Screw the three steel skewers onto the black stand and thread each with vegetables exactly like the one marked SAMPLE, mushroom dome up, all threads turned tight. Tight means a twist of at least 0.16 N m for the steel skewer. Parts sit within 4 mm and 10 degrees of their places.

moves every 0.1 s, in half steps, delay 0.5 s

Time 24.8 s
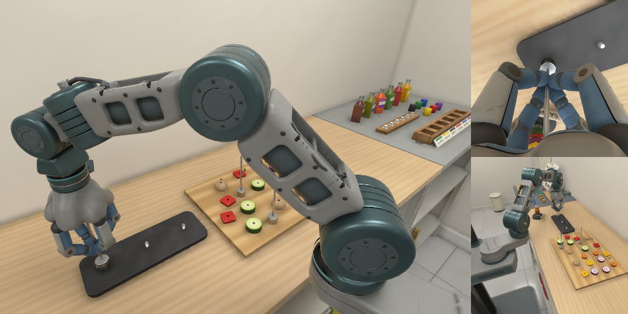C531 R428610343500600500582500443000t500487655i508500653m500505651r492500653e496526329

R502502505500614500500
R502502505498614499500
R503502503498614499500m500480485
R505502504498614499500e493496485
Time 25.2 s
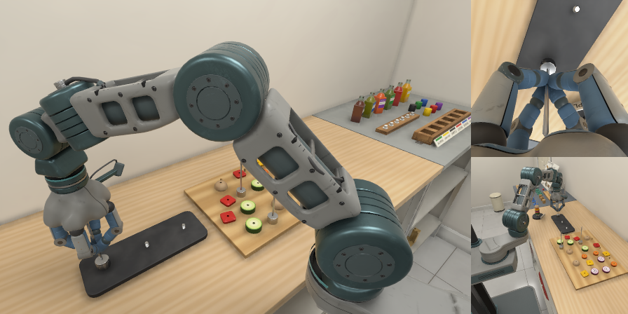C531 R427610343500600500518500402000t500487655i508500653m500505651r492500653e495525327

R506502502499612497500
R508502501499614497500
R508502501498614499500
R509502499500614500500
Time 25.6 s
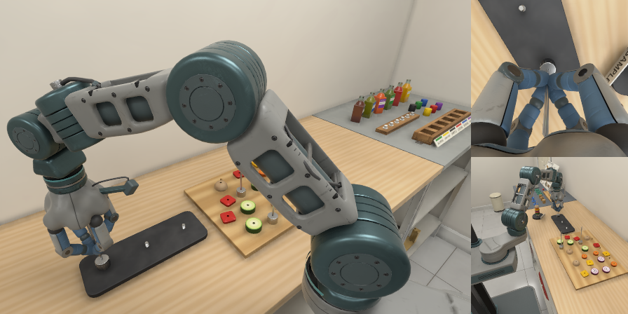C531 R427610343499600500440500420000t500487655i508500652m500505651r492500653e494525325

R509502499501612498500
R508502496499612497500
R508502496498612499500
R507502494500612500500
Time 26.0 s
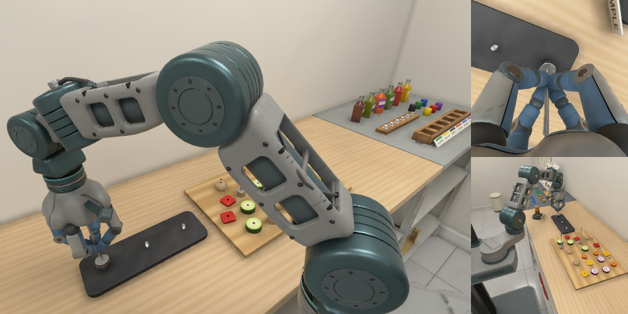C531 R426610344500600500400500491000t500488655i508500653m500506651r492500653e493524322

R507502494500614500500
R505502493498612499500
R503502491498612499500
R502502490501612498500
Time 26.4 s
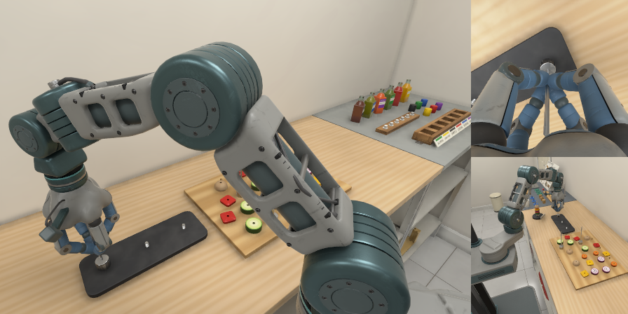C531 R426610344500600500426500568000t500488655i508500652m500505651r491500653e492524320

R499502491501612498500
R499502491500612500500
R497502490500612500500
R496502492500608500500
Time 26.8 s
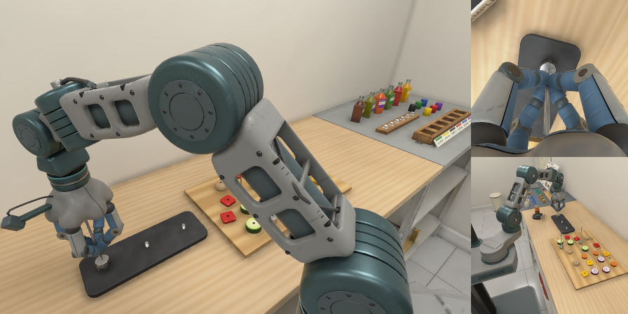C531 R427610345499600500501500600000t500488655i508500652m500505651r492500653e492524319

R496502494500592500500
R495502496502568501500t500513492i483500488m500485489r518500488
R495502496502514501500t500505498i494500497m500495497r506500497
R495502496500458500500t500499500i501500500m500501500r499500500
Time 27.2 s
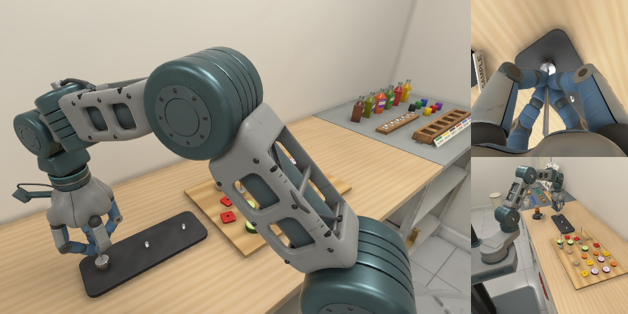C531 R428610344500600500575500567000t500488655i508500652m500505651r491500653e491525316

R492502497501418498500t500497500i503500500m500503500r496500500
R492504497500396500500r497500500
R497502497500388500500
R501500498500386500500
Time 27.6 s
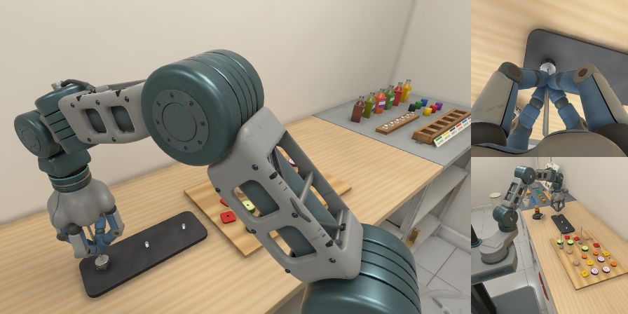C531 R428610344500600500600500506000t500487655i508500652m500505651r491500653e491525315

R499500497500388500500i499500499
R498500499500388500500m500497499
R500500500500388500500i498500499m500497498
R500500500500388500500m500496498e500500504
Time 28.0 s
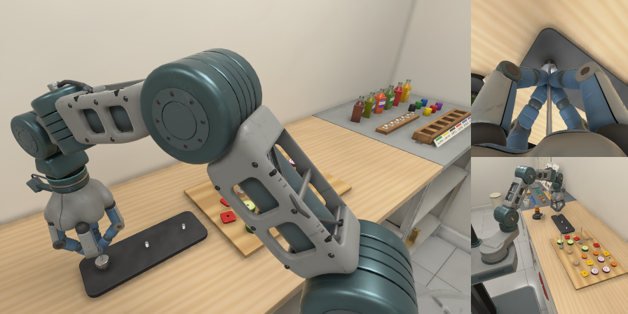C531 R427611344500600500585500553006t500485655i512500653m500510653r489500653e491525316

R501500498500388500500
R501500498500388500500m500495497
R500500500498390499500
R500500500499390497500m500494497
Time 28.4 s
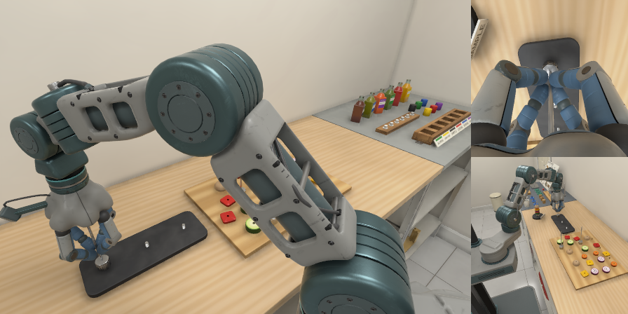C531 R427611344500600500517500599008t500484655i512500653m500511653r488500654e491524318

R501500498500388500500m500494497
R503500499500388500500i501500500m500494497
R502500501500388500500i501500500
R502500501500388500500
